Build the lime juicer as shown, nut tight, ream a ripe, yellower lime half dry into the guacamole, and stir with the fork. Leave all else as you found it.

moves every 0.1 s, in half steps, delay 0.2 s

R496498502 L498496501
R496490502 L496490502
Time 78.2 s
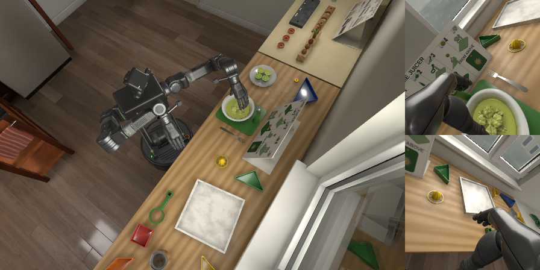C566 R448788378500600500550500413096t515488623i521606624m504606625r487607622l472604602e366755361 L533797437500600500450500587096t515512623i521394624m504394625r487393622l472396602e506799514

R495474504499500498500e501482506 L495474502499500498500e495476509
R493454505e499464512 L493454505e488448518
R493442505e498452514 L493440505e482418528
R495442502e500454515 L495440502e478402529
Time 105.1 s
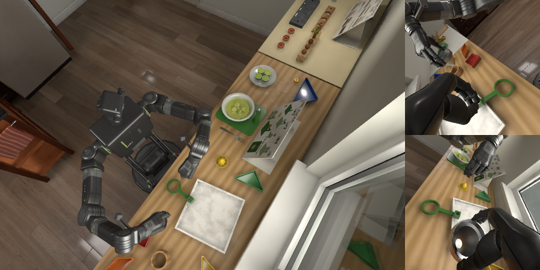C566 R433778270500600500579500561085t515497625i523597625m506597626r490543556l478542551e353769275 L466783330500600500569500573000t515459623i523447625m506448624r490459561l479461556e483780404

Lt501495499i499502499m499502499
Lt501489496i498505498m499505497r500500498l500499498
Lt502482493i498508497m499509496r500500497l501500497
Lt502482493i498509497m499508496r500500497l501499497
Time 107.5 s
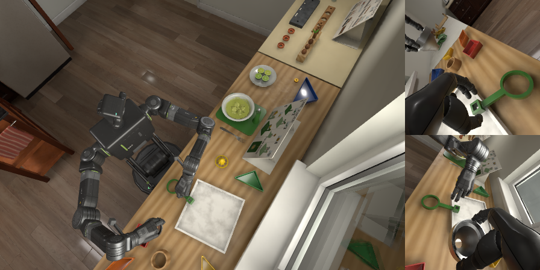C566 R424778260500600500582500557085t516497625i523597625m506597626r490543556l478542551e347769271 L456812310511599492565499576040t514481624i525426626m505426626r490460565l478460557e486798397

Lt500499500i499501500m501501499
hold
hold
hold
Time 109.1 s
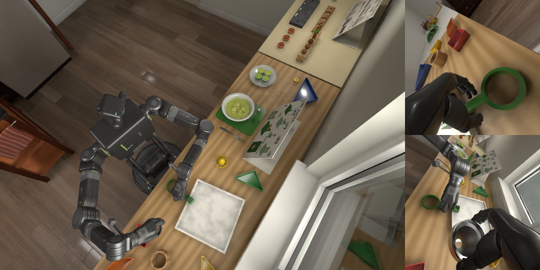C566 R424778260500600500583500556085t515496625i523597625m506597626r490543556l478542551e347769271 L448836309516599495561494579038t515480624i523427626m507427625r490460566l479461560e483809398

Lt500495500i500505500m500505500
Li500506500
Lt500496500i500506500m500505500
Lt500496500i500506500m500505500
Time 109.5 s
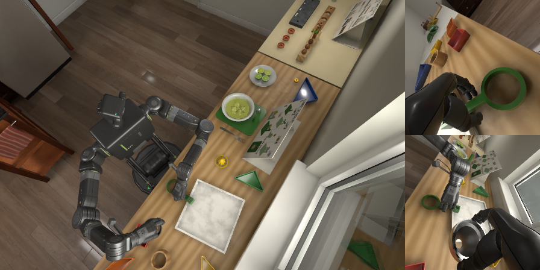C566 R424778260500600500583500557085t514497625i523597625m506597626r490543556l478542551e347769271 L448836309516599494561494579031t515477624i523430626m507431625r490460566l479461560e484809398

Lt500496500i500506500m500505500
Rt502519502 Lt500496500i500504500m500505500
Lt500496500i500500499m500505500
Lt500496500m499500500
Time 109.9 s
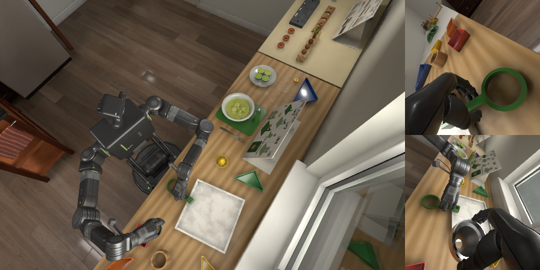C566 R424778260500600500583500556085t514497625i523597625m506597626r490543556l478542551e347769271 L448836309516599494561494579021t515472624i524437626m507436625r490460566l479461560e484809398

Lt500499500i500502500m500501500
Lt501492498i499506499m500505498r500500499l500500499
Lt501485495i499510498m500510496r500500497l501500497
Lt502480493i498511497m499512495
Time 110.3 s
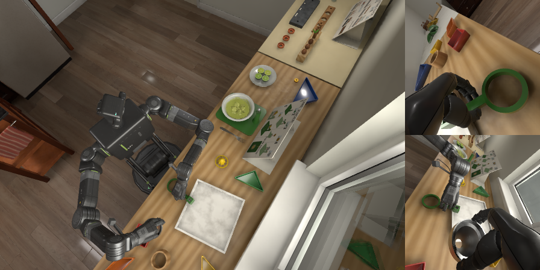C566 R424778260500600500583500556085t515497625i523597625m506597626r490543556l478542551e347769271 L448836309516599494561494579018t515470625i524438625m506437626r490460566l479461560e483809398

Lt502480493r500500497l501500497
Lt502479493i499511496m499511495r500500497
Li499511496r500500497l500500498
Lr500500497l500500498
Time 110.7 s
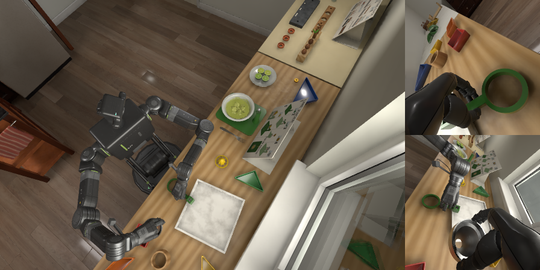C566 R424778260500600500583500556085t515497625i523597625m506597626r490543556l478542551e347769271 L448836309516599494561494579015t515469624i523440626m506439625r490460563l479461556e484809398

hold
R492496512 L499484503r500499497l500499498
R481498526 L499460503
R469498540500498500500 L498432501
R461498550 L498414501r500499499l500499498
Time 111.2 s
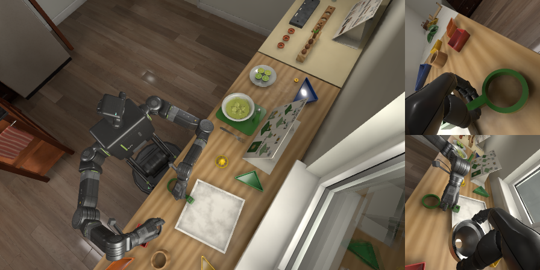C566 R424778260500600500583500556085t515497625i523597625m506597626r490543556l478542551e346769271 L448835309516599495561494579015t515469624i524440625m507439625r490460559l479460553e484808398

R463498549502498499500 L499400503
R469500540 L499382503
R483498525 L499372503r499499499
R493498514501498502500 L501366502e496416471
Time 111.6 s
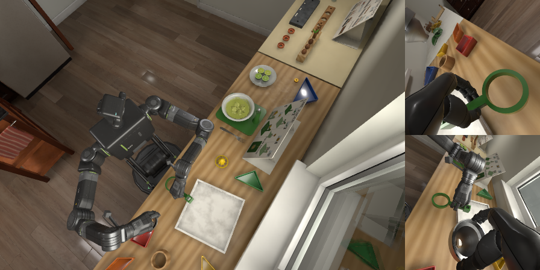C566 R417778269500600500582500557085t515497625i523597625m506597626r490543556l478542551e338773270 L448820309516599494561494579015t515469624i524440625m507439625r490459557l478459551e484800395

L501364502e491412474
L502366504e484414474
L499364503e477410473
L497366503
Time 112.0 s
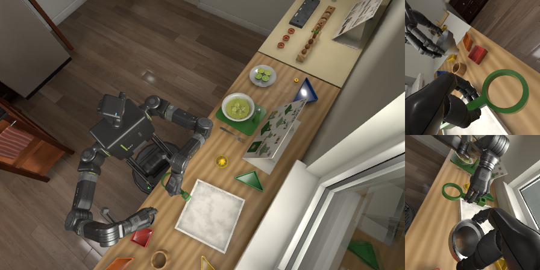C566 R415779271500600500581500558085t515497625i523597625m506597626r490543556l478542551e336774269 L448794309516599494561494579015t515469624i524440625m507439625r490458556l478459551e483785389

L497408503
L500486504
L503564503
L503604503
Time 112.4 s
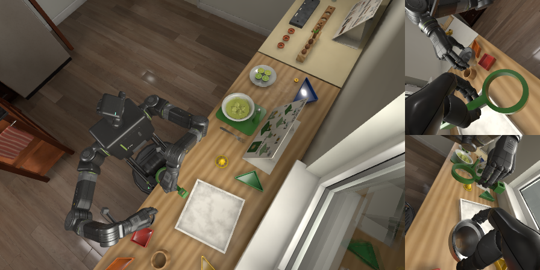C566 R414778271500600500581500558085t515497625i523597625m506597626r490543556l478542551e336773270 L447770309516599494561495579015t515469624i524440625m507439625r490458556l478459551e479768385

L502604504
L498582505
L497548503
L497520503
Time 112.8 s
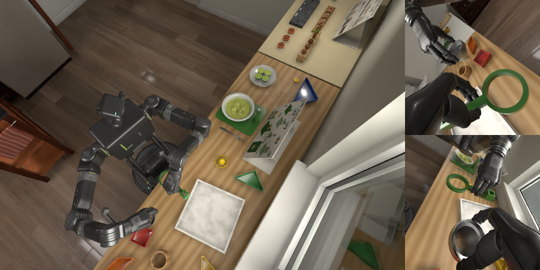C566 R415779271500600500581500558085t515497625i523597625m506597626r490543556l478542551e336773270 L448787309516599495561494579015t515469624i524440625m507439625r490458556l478459551e482780387

hold
hold
hold
hold
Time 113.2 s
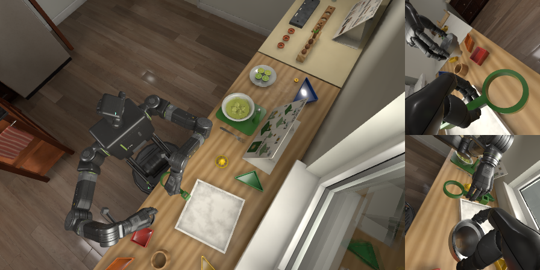C566 R415778271500600500581500558085t515497625i523597625m506597626r490543556l478542551e336773270 L448793309516599494561494579015t515469624i524440625m507439625r490458556l478459551e483785389

hold
hold
R500496504
Rt500519502
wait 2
B499502501
B499508502
B499517503
B499526504
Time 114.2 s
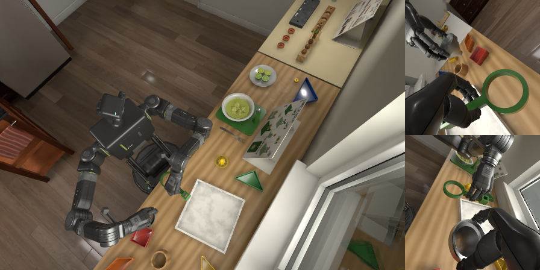C566 R415778272500600501581500558085t515496625i523597625m506597626r490543556l478542551e336773270 L448793309516599495561494579015t515469624i524440625m507439625r490458556l478459551e483785389

R508496509 B499535506
B498543508
B497551509
B497556510
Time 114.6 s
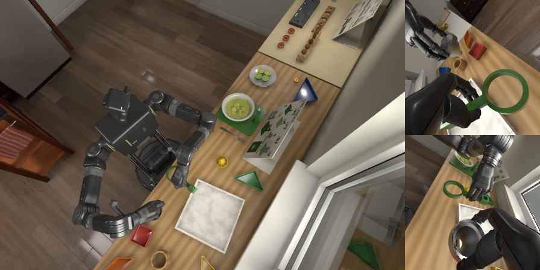C566 R425778281500600500580500559085t515496625i523597625m506597626r490543556l478542551e344773277 L457793319516599495560494580015t515469624i524440625m507439625r490458556l478459551e490785398

B497562511
B496567512
Li498511496m499510496r500499499 B496571513
B496572513
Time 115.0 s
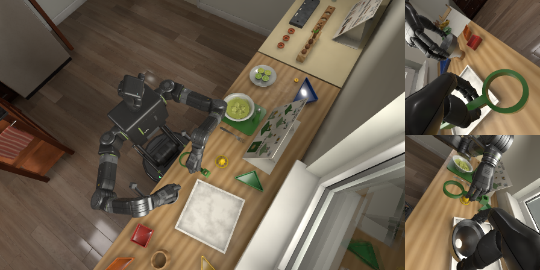C566 R444778301500600500579500562085t515496625i523597625m506597626r490543556l478542551e363773293 L476793339517599495558494582015t515469624i524440625m507439625r490458556l478459551e505785418

B496574514
B496573513
B496572513
B496570512
